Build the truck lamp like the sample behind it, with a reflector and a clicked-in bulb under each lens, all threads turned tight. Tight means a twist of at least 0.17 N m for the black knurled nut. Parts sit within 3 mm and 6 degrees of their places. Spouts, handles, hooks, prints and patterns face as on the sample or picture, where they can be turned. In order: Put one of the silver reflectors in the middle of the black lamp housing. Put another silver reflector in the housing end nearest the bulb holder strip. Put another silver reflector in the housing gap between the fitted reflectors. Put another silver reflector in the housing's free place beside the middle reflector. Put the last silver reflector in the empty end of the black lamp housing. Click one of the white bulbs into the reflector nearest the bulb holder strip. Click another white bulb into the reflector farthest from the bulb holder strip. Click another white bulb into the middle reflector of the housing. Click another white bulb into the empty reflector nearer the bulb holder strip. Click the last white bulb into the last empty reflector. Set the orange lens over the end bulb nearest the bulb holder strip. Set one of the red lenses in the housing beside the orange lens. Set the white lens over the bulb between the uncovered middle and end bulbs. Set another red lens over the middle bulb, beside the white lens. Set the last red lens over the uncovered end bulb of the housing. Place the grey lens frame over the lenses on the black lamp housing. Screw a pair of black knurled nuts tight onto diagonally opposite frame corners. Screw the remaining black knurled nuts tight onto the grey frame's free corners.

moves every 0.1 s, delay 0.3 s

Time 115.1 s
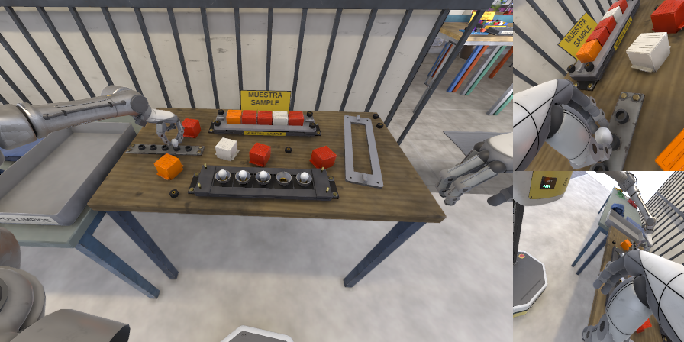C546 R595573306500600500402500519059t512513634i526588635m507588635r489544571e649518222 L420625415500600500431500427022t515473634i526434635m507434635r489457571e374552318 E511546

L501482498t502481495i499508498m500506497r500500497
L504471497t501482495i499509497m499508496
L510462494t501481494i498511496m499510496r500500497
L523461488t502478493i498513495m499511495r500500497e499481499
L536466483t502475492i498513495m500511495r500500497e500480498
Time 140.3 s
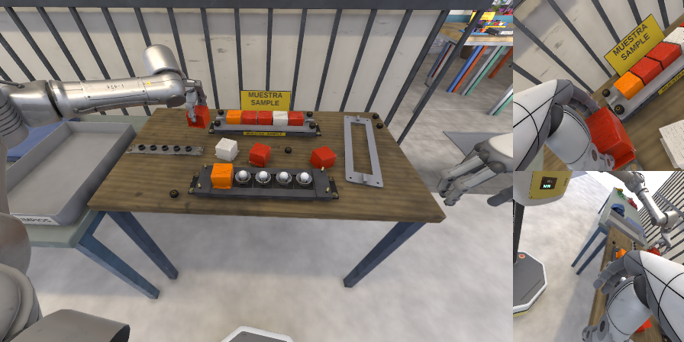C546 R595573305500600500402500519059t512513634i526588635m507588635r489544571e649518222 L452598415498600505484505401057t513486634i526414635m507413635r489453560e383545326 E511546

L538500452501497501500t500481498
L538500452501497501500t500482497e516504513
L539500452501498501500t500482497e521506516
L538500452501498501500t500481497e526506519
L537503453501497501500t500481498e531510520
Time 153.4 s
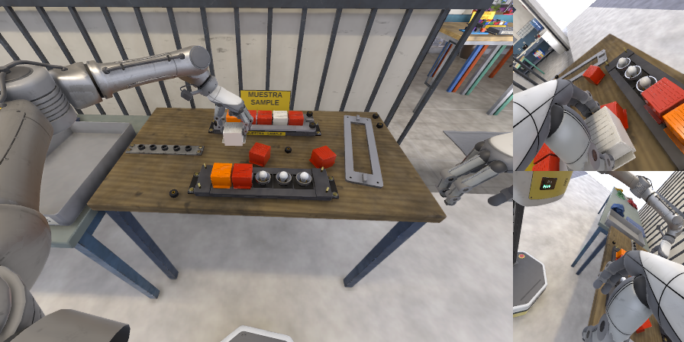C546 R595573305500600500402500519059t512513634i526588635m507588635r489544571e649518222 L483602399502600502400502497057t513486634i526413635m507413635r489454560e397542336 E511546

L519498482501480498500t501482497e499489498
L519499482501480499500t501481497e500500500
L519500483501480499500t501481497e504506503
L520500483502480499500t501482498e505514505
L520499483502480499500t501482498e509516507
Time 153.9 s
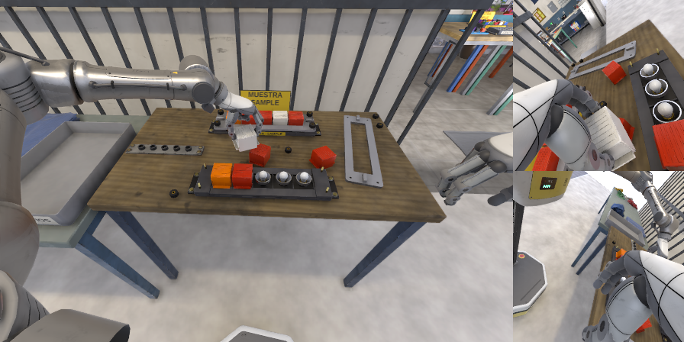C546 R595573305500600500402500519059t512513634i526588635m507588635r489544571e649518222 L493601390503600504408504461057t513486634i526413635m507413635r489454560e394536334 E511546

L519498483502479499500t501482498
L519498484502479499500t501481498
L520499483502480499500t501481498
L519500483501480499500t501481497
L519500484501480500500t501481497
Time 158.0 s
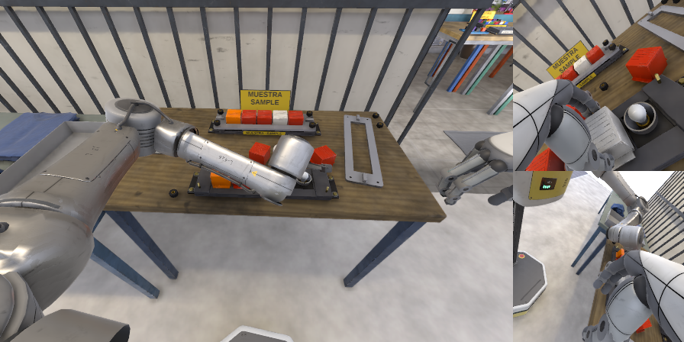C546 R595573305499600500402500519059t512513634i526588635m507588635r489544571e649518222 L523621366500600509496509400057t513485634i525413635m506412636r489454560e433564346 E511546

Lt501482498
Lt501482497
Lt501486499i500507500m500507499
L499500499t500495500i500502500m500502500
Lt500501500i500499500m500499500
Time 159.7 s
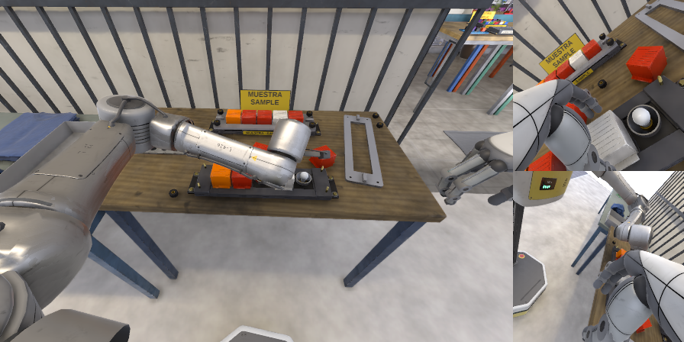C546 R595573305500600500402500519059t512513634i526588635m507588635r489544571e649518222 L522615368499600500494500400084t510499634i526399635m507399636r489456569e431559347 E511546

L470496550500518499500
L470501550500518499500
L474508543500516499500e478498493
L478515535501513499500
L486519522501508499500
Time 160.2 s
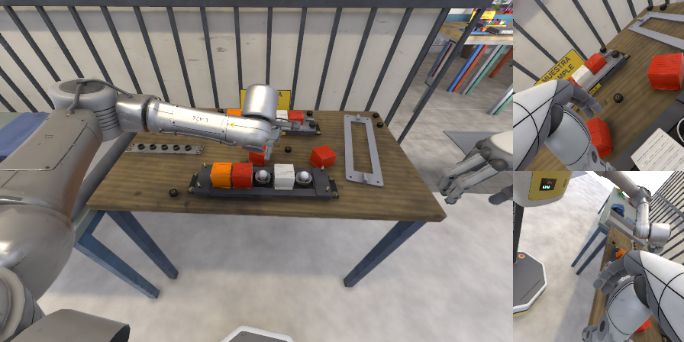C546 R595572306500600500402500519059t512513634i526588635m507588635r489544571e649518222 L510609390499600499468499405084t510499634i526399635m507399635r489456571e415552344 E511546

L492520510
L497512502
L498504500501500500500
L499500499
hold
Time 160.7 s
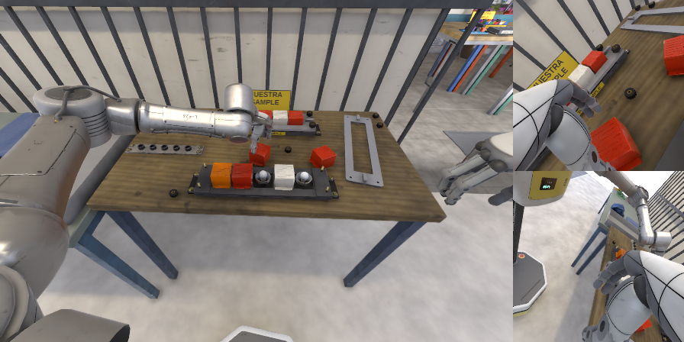C546 R595573305500600500402500519059t512513634i526588635m507588635r489544571e649518222 L504618400500600499457500410084t510499634i526399635m507399635r489456571e411555342 E511546

Lt500498500i500502500m500502500
L499504499t501495500i500505500m500505500
L499509500i500505500m500505500
L499511500t501495500i500505500m500505500
L499511499t501495500i500505500m500505500
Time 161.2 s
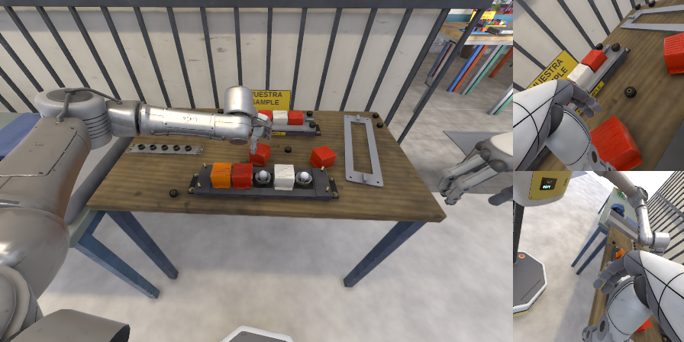C546 R595573305500600500402500519059t512513634i526588635m507588635r489544571e649518222 L504619400500600500456500410080t511498634i526401635m507401635r489456571e411556342 E511546

L499513499t501495500i500505500m500505500
L499514499t501495500i500505500m500505500
L499510499t501495500i500505500m500505500
Lt501495500i500505500m500505500
Lt501495500i500505500m500505500
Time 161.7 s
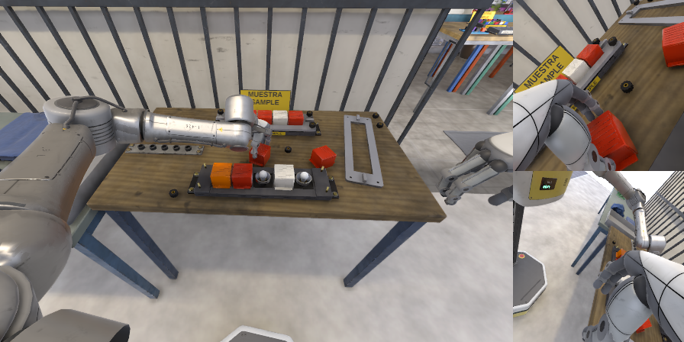C546 R595573305500600500402500519059t512513634i526588635m507588635r489544571e649518222 L504626400500600500456500410064t512490634i526410635m507409635r489456571e412561342 E511546

Lt500499500i500501500m501500500
Lt500493500i500503500m500502500r500500499
Lt501486499i499506500m500505499r500500497
Lt501481498i499508499m499508498
Lt501483498r500500497
Lt501482498i499510499m500509499r500500497
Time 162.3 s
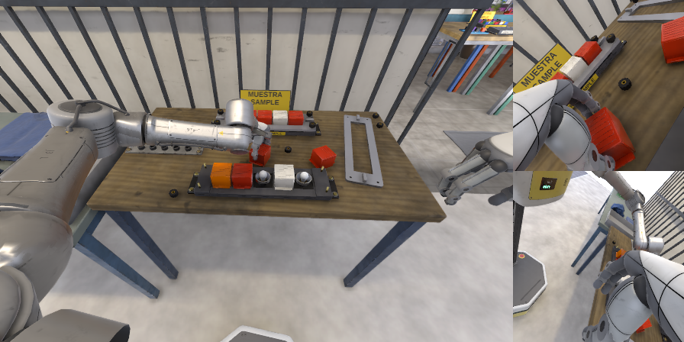C546 R595573305500600500402500519059t512513634i526588635m507588635r489544571e649518222 L504627400500600500456500410059t512487634i526413636m507412635r489456571e412562342 E511546

Lt501482498r500500497
Lt501482498r500500497
L499497499t501482498m500509498r500499497
L499491499t501482498r500499497
L499482500t501482498r500499497e501487502
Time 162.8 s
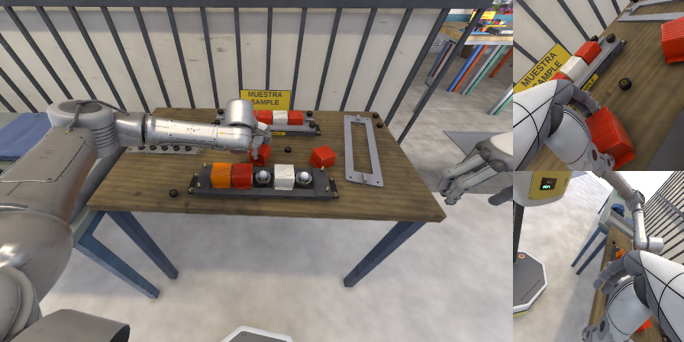C546 R595573305500600500402500519059t512513634i526588635m507588635r489544571e649518222 L504627400500600500456500410057t513486634i525413635m507413635r489456565e412562342 E511546

L499468500t501481497e501479503
L499457498500499500500t501481497r500499498e499473502
L500451491501497500500t501481497e499472502
L500452482502494500500t501482498r499498499e497474501
L502469464503489501500t501482498e499486501
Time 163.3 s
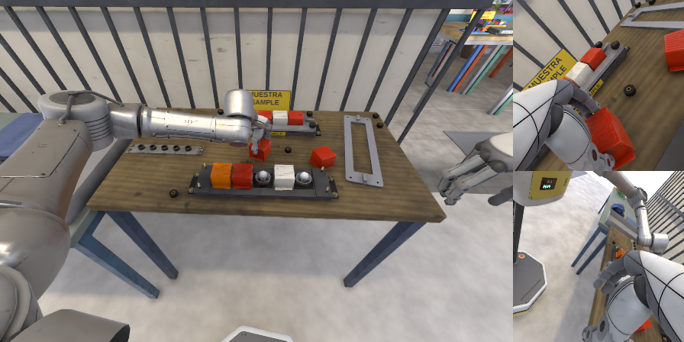C546 R595573305500600500402500519059t512513634i526588635m507588635r489544571e649518222 L504616400500600500457500410057t513486634i525413635m507413635r489455561e411554342 E511546

L504486449505484502500t501482498e506496503
L506498440506482502500t501481498
L506501441506481502500t501481498
L504511451504484502500t501481498
L503520464503489502500t501481498i500509499
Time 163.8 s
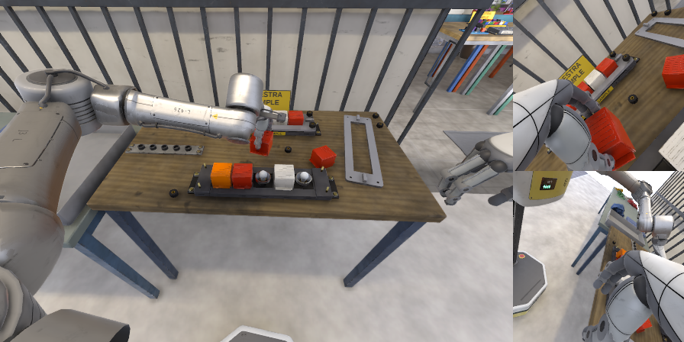C546 R595573305500600500402500519059t512513634i526588635m507588635r489544571e649518222 L506602382498600508477507403057t513486634i525413635m507413635r488453560e411548343 E511546

L501525480501494502500t501481497e518516504
L500522492t501481497
L499512498t501481497
L499503499500500500500t501482498
Lt501482498
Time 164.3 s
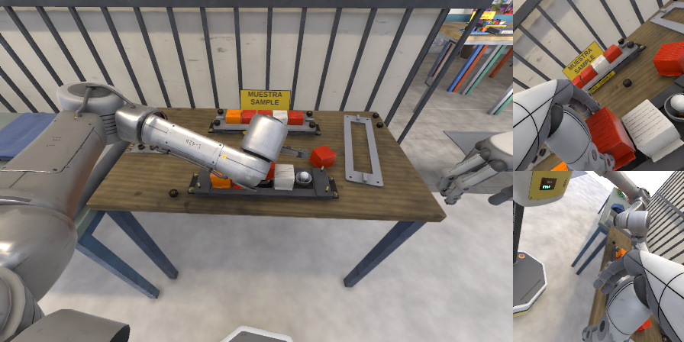C546 R595572306500600500402500519059t512513634i526588635m507588635r489544571e649518222 L507610367494599512494512401057t513486634i526414635m507413635r488453560e420555345 E511546

L499499499t501482498
Lt501481498
L499501498500499501500t501481498
L499503498t501481498
L499505499t501481497
L498507500t501481497
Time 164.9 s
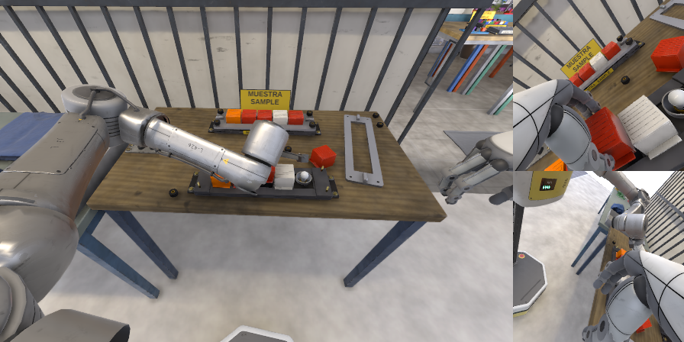C546 R595572306500600500402500519059t512513634i526588635m507588635r489544571e649518222 L507612367494599512494512401057t513486634i526414635m507413635r488453560e420556345 E511546

L498510500t501481497
L498512500t501482498
L498510500t501481498
L498506500t501481498
L499503500t502481498
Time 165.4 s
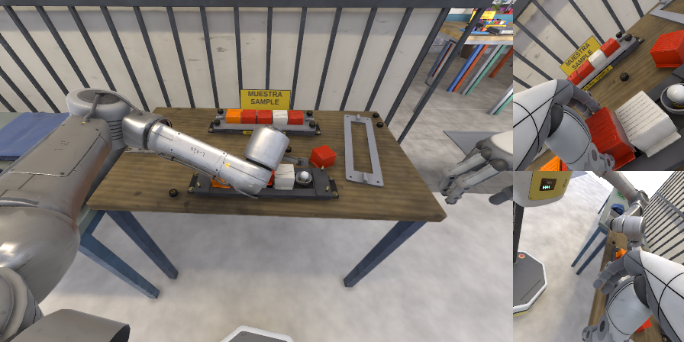C546 R595572306500600500402500519059t512513634i526588635m507588635r489544571e649518222 L507616367493599512495512401057t513486634i526414635m507413635r488453560e421559345 E511546

L499502499t502481498
L500500499t502481498
L501499498t502481498
L500499499500500498500t502481497
L498500499500500497500t502481497
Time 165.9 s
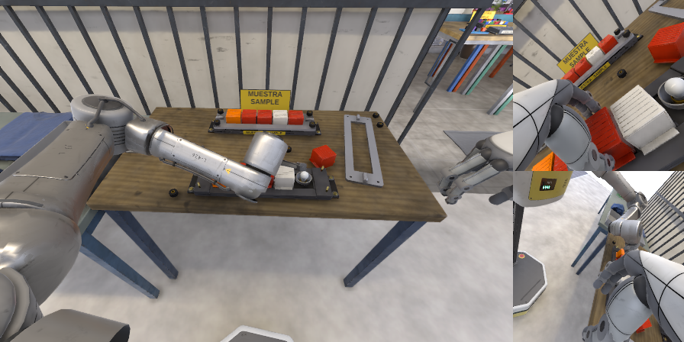C546 R595572305500600500402500519059t512513634i526588635m507588635r489544571e649518222 L507619367493599512495512401057t513486634i526414635m507413635r488453560e421561345 E511546

L496500498500500496500t502481497i499509499
L497500497500500496500t502481498
L497500498499500497500t502481498
L497501500496500498500t502481498e496496499
L498503503492500498500t502481498m499509498
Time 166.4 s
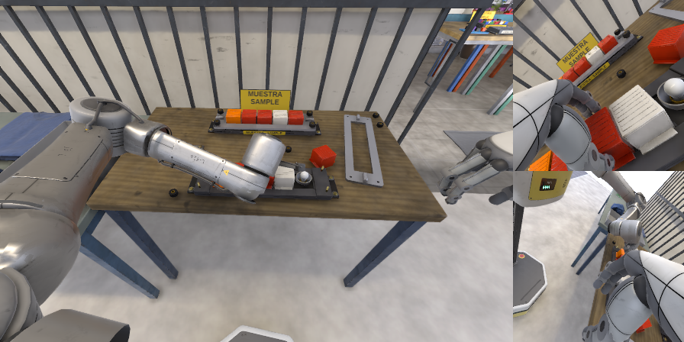C546 R595572305500600500402500519059t512513634i526588635m507588635r489544571e649518222 L507620367497599512495512401057t513486634i526414635m507413635r488453560e418562344 E511546

L499503505490500499500t502482498
L499502504493500500500
L499500501
hold
hold
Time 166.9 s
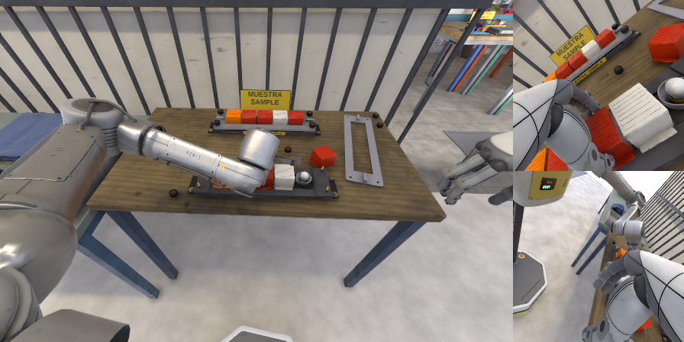C546 R595573306500600500402500519059t512513634i526588635m507588635r489544571e649518222 L506622368499600501496501400057t513486634i526413635m507413635r488453560e416561343 E511546

L499500499t501486499i499507500m500507499
L499501499t500495500i500502500m500502500
Lt500501500i500499500m500499500
hold
L499500499i500499500m500499500
Lt500501500i500499500m500499500
L499498499t500503500i500497500m500497500
L499496499t499507500i500494500m500494500r500502503
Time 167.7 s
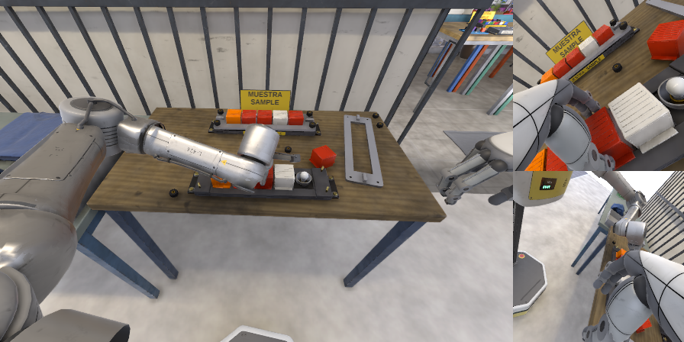C546 R595573306500600500402500519059t512513634i526588635m507588635r489544571e649518222 L506622368499600500496500400060t512488634i526411636m507411635r488453560e416561343 E511546

L499491500t499508500i500491500m500491500r500501505
L500484500t499508500i500491500m500491500r501501506
L505477503500504500500r501501506
L513474506500508500500m500497500r500501505
L522479510500513500500r500502504
L528486513500517500500r500501503e515487505
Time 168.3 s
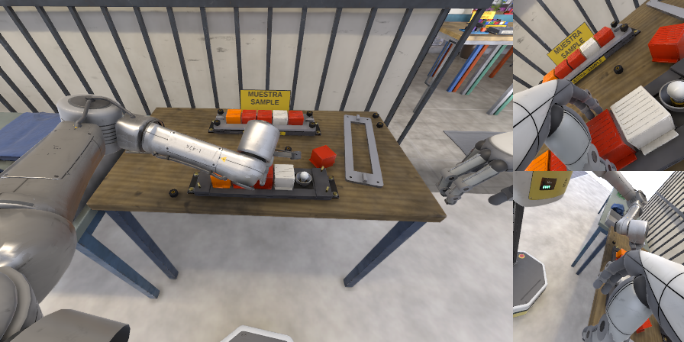C546 R595573306500600500402500519059t512513634i526588635m507588635r489544571e649518222 L507617368499600500495500400080t511497634i526401636m507401635r489454566e416558344 E511546

L531492515500519499500e517491505
L532495515500519499500e517496504
L532498515500519499500e519499504
L532499515501519499500e520498504
L531500515501519498500
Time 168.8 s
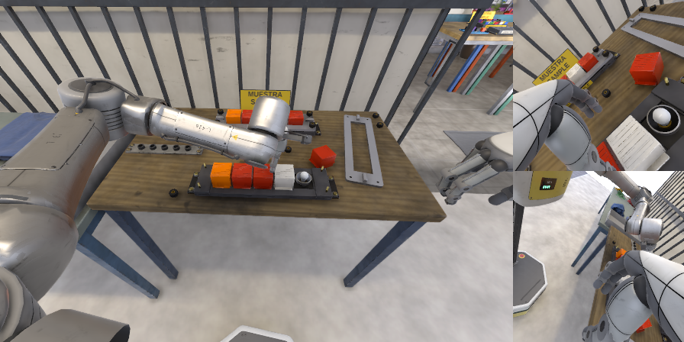C546 R595573306500600500402500519059t512513634i526588635m507588635r489544571e649518222 L520610374499600500469499405083t510499634i526400636m507399635r489456571e424552346 E511546

L532499515500519498500
L532499515500519499500
L532499515501519499500
L531500515501519499500
L530501514500518499500
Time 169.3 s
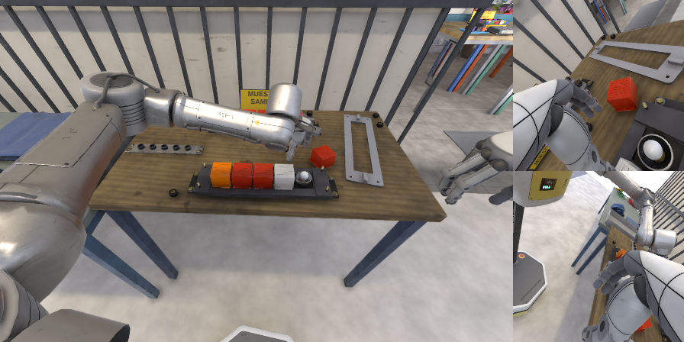C546 R595572305500600500402500519059t512513634i526588635m507588635r489544571e649518222 L537609382499600499439499421083t510499634i526400636m507399635r489456571e435550348 E511546

L529503514500517499500
L529505513501517499500
L526509512501516499500
L523513510500513499500
L515515507500509499500e527509496
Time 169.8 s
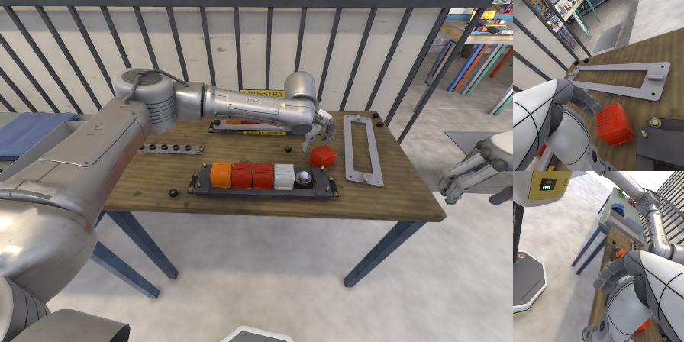C546 R595572305500600500402500519059t512513634i526588635m507588635r489544571e649518222 L554610390499600499417499445083t510499634i526400636m507399635r489456571e450550348 E511546

L508515504501505499500
L501508501501502499500
L499503499
L498499499
hold
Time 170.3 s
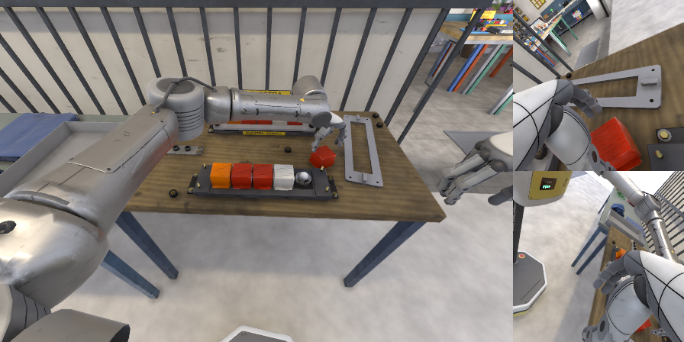C546 R595573305500600500402500519059t512513634i526588635m507588635r489544571e649518222 L563618394500600499408500461083t510499634i526400636m507399635r489456571e460554346 E511546

hold
hold
L499504500t500497500i500503500m500504500
L499509500t501496500i500504500m500505500
L499511500500499500500i500504500m500505500
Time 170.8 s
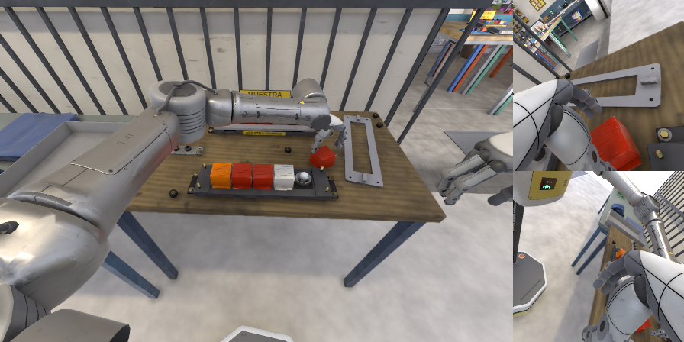C546 R595573305500600500402500519059t512513634i526588635m507588635r489544571e649518222 L563618394500600500408500461083t510499634i526400636m507399635r489456571e460554346 E511546

L499511500t501496500i500504500m500505500
L499512499t501496500i500504500m500505500
L498513498t501496500i500504500m500505500
L498509498t501496500i500504500m500505500
Lt501496500i500505500m500505500
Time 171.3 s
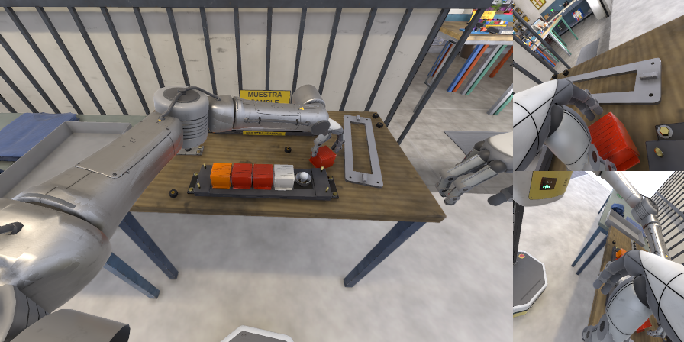C546 R595573305500600500402500519059t512513634i526588635m507588635r489544571e649518222 L563624395500600499408500460071t511493634i526406636m507407635r489456571e462558346 E511546

Lt501496500i500505500m500505500
Lt501495500i500505500m500505500
Lt500501500i500505500m500501500
Li500505500
Lt500493500i499502500m500503499
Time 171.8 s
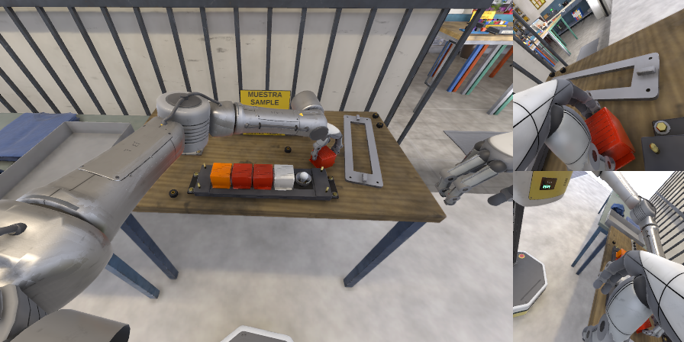C546 R595573305500600500402500519059t512513634i526588635m507588635r489544571e649518222 L563627394500600500408500460060t512489634i526413636m507413635r489456571e462560345 E511546

Lt501484499i499503499m500506498r500500497
Lt502479498i499506499m500508498
Lt501481498i499508499r500500497
Lt501482498i499510499m500510498r500500497
L499497499t501482498r500500497
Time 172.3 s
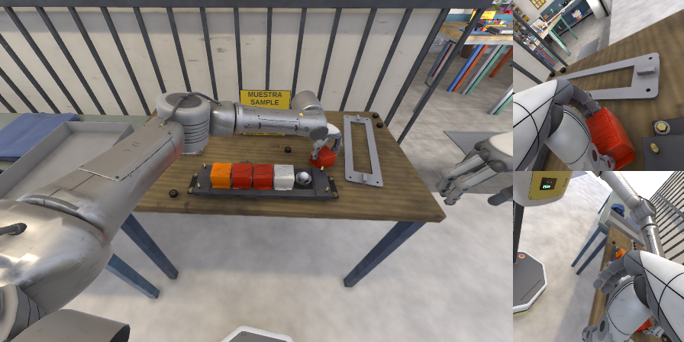C546 R595573305500600500402500519059t512513634i526588635m507588635r489544571e649518222 L563627394500600500408500460057t512487634i526414635m507414635r489456569e462560345 E511546

L499491499t501482498r500500497
L499482499t501482498r500499497
L498470498t501481498r500499497
L497461496500498500500t501481498i500509499r500499497e497476503
L493459491501492499500t501481498r500499497
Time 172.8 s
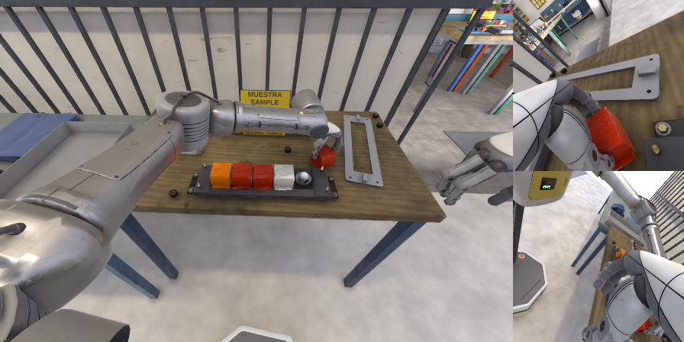C546 R595573305500600500402500519059t512513634i526588635m507588635r489544571e649518222 L563624395500600500408500460057t512487634i525414635m507414635r489456564e461558346 E511546

L489463485502486499500t501481498
L485475481502482499500t501481498r500499499
L485485481502481499500t501481498
L485494480502481499500t501481498
L486497480502481500500t501481498r500499500
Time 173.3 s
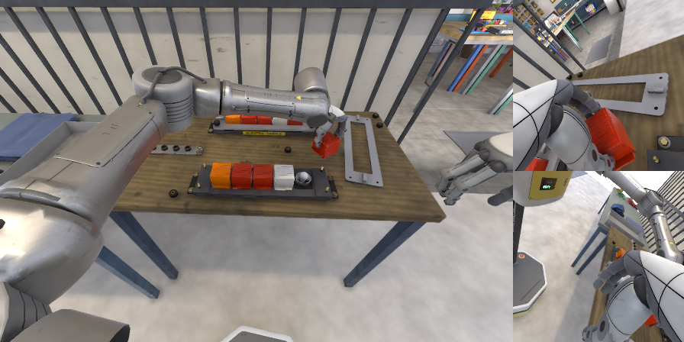C546 R595573305499600500402499519059t512513634i526588635m507588635r489544571e649518222 L559606390501600502417502445057t512487634i526415635m507414635r489454560e452547348 E511546

L486499480501480500500t501481498
L486499480501480500500t501481498
L485500480502481500500t501481498e502502501
L486500480502481500500t501481498e504499500
L486500481502480501500t501481498e509500500
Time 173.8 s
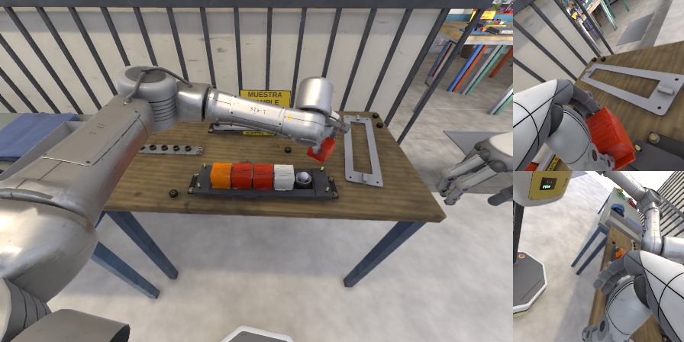C546 R595573305499600500402499519059t512513634i526588635m507588635r489544571e649518222 L552605380501600506441506419057t512487634i526415635m507414635r489453560e447549348 E511546

L486500481502481502500t501481498
L487502481502481502500t501481498
L487504482502482501500t501481498
L488508483501484501500t501481498
L489511485501486502500t501481498
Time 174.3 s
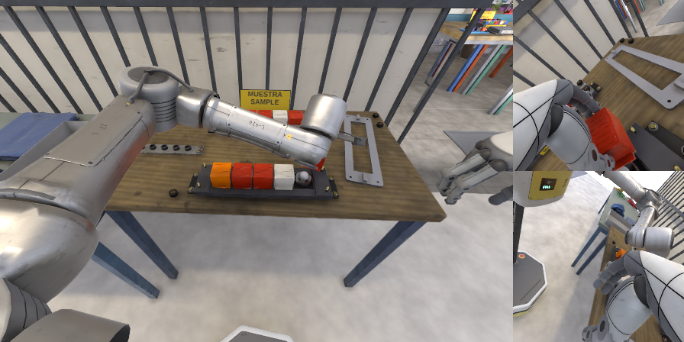C546 R595573305499600500402500519059t512513634i526588635m507588635r489544571e649518222 L545605371498599511472510405057t512487634i526415635m507414635r489453560e449549348 E511546

L492514489501489502500t501481498
L495516492500493502500t501481498
L497511496t501481498
Lt501481498
Lt501481498
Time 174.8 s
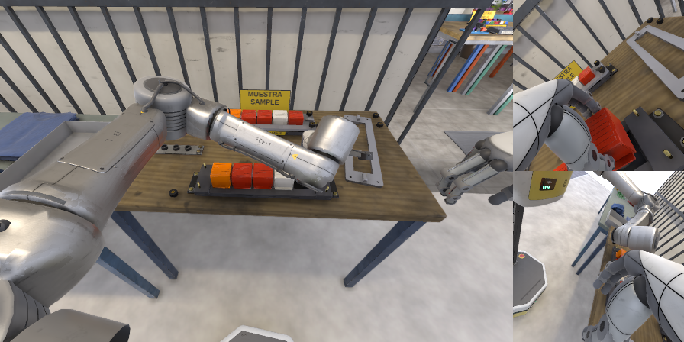C546 R595573306500600500402500519059t512513634i526588635m507588635r489544571e649518222 L540611365494599512493512401057t512487634i526415635m507414635r489453560e453554347 E511546

Lt501481498
Lt501481498
L499500499501499500500t501481498
L498502499t501481498
L498505499t501481498
L498507500t501481498
L499510500t501481498e503505499
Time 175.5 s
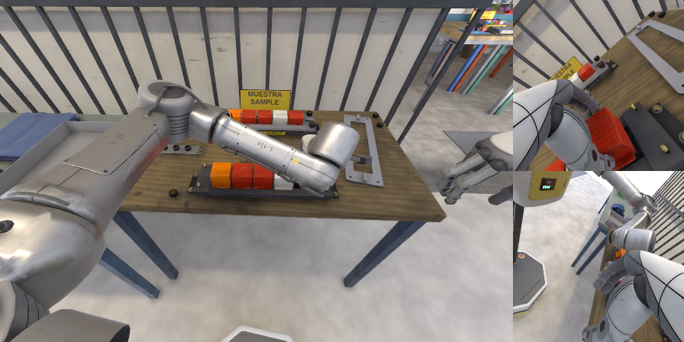C546 R595573305500600500402500519059t512513634i526588635m507588635r489544571e649518222 L540612365493599513495512401057t512487634i526415635m507414635r489453560e454556347 E511546

L499511500t501481498e502504499
L498509500t501481498
L498507500t501481498
L499504500t501481498m499510499
Lt501481498
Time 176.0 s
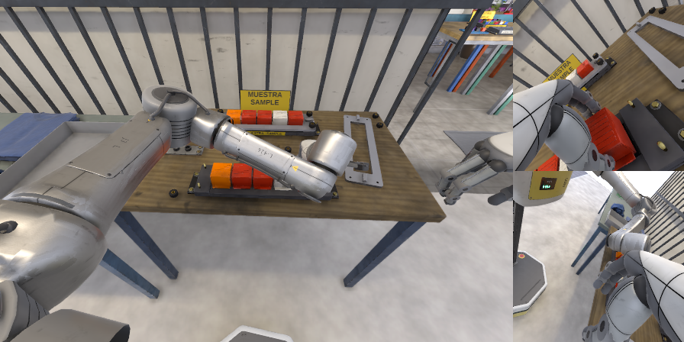C546 R595573306500600500402500519059t512513634i526588635m507588635r489544571e649518222 L540618365493599513495512401057t512487634i526415635m507414635r489453560e454558347 E511546

L500499499t502481498
L501499498t502481498
L500499498500499498500t502481498
L498500498500499496500t502481498
L497500498500500496500t502481498
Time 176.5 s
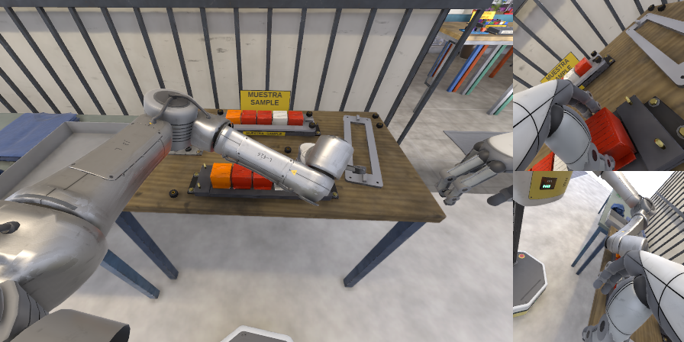C546 R595573305500600500402500519059t512513634i526588635m507588635r489544571e649518222 L540620365493599513495512401057t512487634i526415635m507415636r489453560e455559347 E511546

L497500497500500497500t502481498
L497500498498500497500t502481498
L497501500496500497500t501481498
L498503503492500498500t501482498i499509499
L498504505490500499500t501482498m500510498
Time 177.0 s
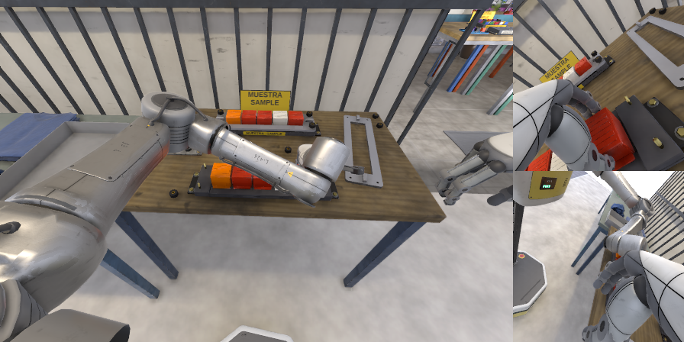C546 R595573305500600500402500519059t512513634i526588635m507588635r489544571e649518222 L540620365498599512496512401057t512487634i526414635m507414636r489453560e452561347 E511546

L499503503493500500500t501482498
L499500501497500500500t501481498
Lt501481498
Lt501481498
L499499499t501486498i499506499m499507498
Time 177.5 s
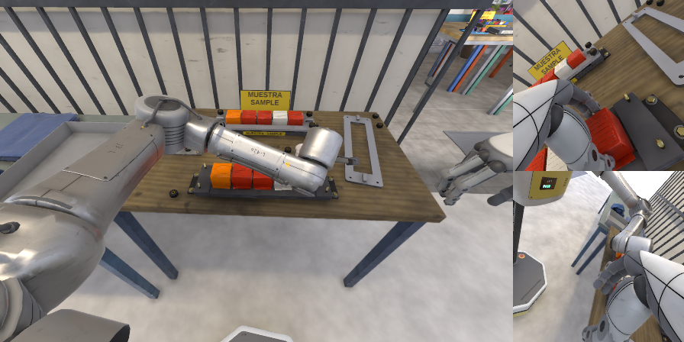C546 R595573305500600500402500519059t512513634i526588635m507588635r489544571e649518222 L540622366500600501496501400057t512487634i526415635m507414636r489453560e450562347 E511546

L499500499t500495500i500502500m500503500
Lt500501500i500499500m500499500
hold
Li500499500m500499500
Lt500501500i500499500m500499500
R497499500 L499499499t500503500i500497500m500497500
R490501502 L499498499t499506500i500493500m500492500r500501503
R480504505500499499500 L499496499t499506500i500492500m500492500r500503506
R469507510 L498490500t500503500r500503507
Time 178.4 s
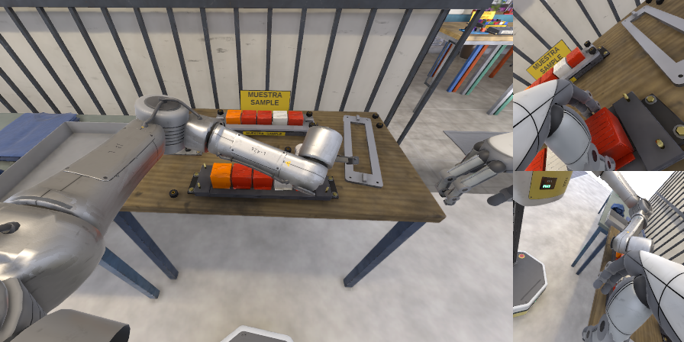C546 R595573306500600500402500519059t512513634i526588635m507588635r489544571e649518223 L540622366500600500496500400062t512490634i526412635m507412636r489453560e449562347 E511546

R461509513500498500500 L497483501500501500500r500502507e499487502
R453511514501497501500 L493478505500505500500t500499500
R449512514501497500500 L487477510500509500500r500500503
R446512514501497500500e495512552 L479482515500514500500
R445513514501497500500e491513555 L474489519500518500500
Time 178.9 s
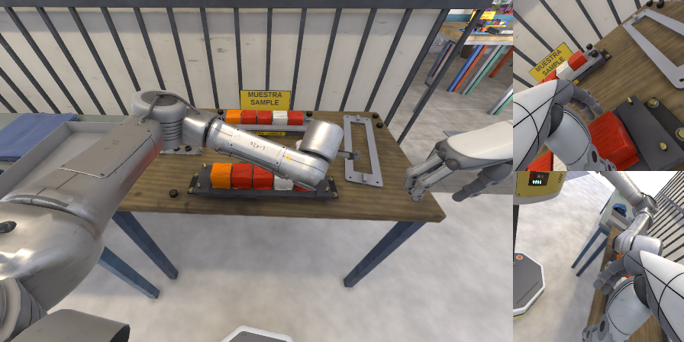C546 R579577311500600499401500516059t512513634i526588635m507588635r489544571e650522237 L539616367500600500493500400075t511495634i526404635m507404636r489457570e447557348 E511546

R445514513501497501500e487511554 L473494521500520499500
R445514511501497501500e484514554 L473495522500520499500
R446513509501497501500e480513553 L474494521500520499500
R446513507 L474493521500520500500
R445513505500498500500 L473493521500520500500
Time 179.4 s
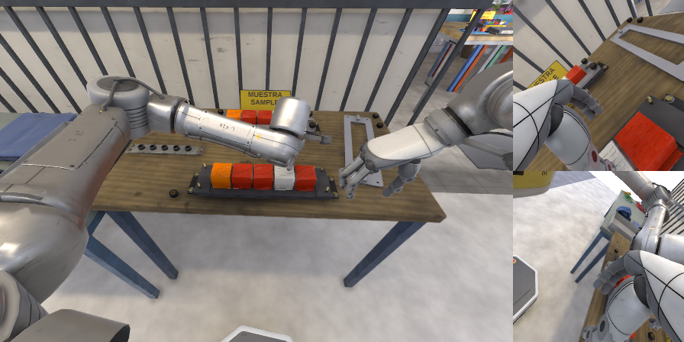C546 R552585319500600500401501511059t512513634i526588635m507588635r489544571e645528265 L527611377500600501463500407074t511494634i526404635m507404636r489456571e428552347 E511546

R444514503500497500500 L473494521500519499500
R444514501501497501500 L473494521500519499500
R445514497501497501500 L473494521499520500500
R446513493501497501500e460514541 L474494521499520500500
R446513491501497501500 L475494521500520500500
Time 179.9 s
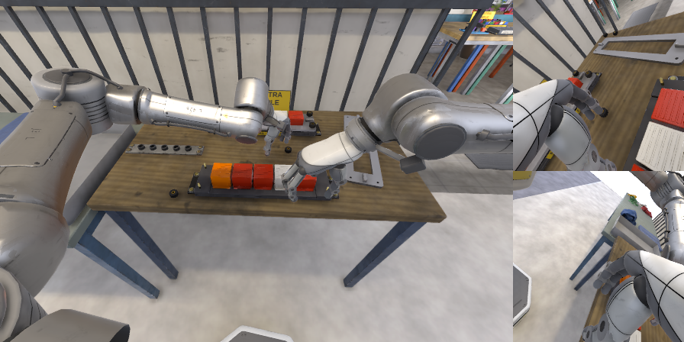C546 R524592322501600499400501506059t512513634i526588635m507588635r489544571e631535291 L514608388500600500433500426074t511494634i526404635m507404636r489456571e412546343 E511546

R448514490501497501500 L474494521501519500500
R451515490 L474493521501519500500
R455516491501498501500 L475493522500520500500
R462518492501498501500 L476494521500520500500
R474517495 L476494520500520500500
